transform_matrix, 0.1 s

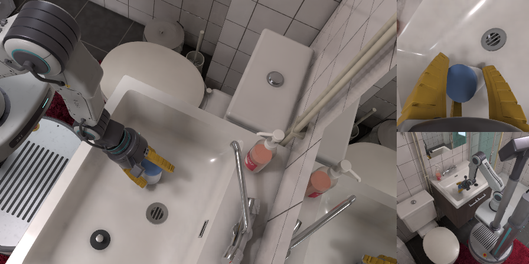R 510 71 842, 63 10 -77, -25 -92 -32, 73. Camera 594 -233 1793, -2 43 -90, 91 39 16
matrix: 0.738 -0.248 0.628 0.510 -0.390 -0.916 0.097 0.071 0.551 -0.317 -0.772 0.842; gripper: 0.073

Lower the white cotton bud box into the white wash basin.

matrix: 0.737 -0.248 0.628 0.510 -0.391 -0.915 0.097 0.071 0.551 -0.317 -0.772 0.843; gripper: 0.076
